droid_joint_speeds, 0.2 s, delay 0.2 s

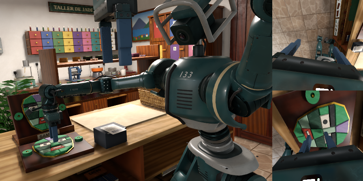R joints 78 46 -74 74 -100 94 14, 552 -323 70, 0 0 -100, 22 -97 0, 44. L joints -27 142 58 81 134 -109 37, 409 252 423, 0 0 -100, 0 -100 0, 110. Torso joints 374. Base. Camera 522 657 438, -35 -92 -19, -93 36 -5

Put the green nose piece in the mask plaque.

[0.27, 0.00, 0.09, 0.18, 0.14, 0.38, -0.02, 0.14, 0.00, 0.00, 0.00, 0.00, 0.00, 0.00, 0.00, 0.00, 0.000, 0.000, 0.000, 0.00]
